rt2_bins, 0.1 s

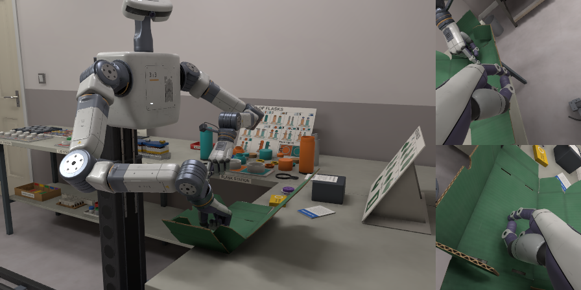R 510 -247 814, 0 -6 -100, 7 100 -6, 0, tips 33 78 95, 29 112 120, 6 40 64, -10 38 59, -22 37 54. L 351 30 890, 0 4 -100, -21 98 4, 0, tips 33 -78 94, 29 -110 121, 6 -40 64, -10 -38 59, -22 -37 55. Base. Camera 1060 -1052 1280, -53 82 -20, 84 55 0

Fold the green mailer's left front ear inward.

0 128 128 128 128 128 128 255 128 128 128 128 127 128 128 128 128 128 128 128 128 128 128 130 130 116 128 128 126 255 128 128 128 128 128 128 128 128 128 128 128 128 128 128 128 128 128 128
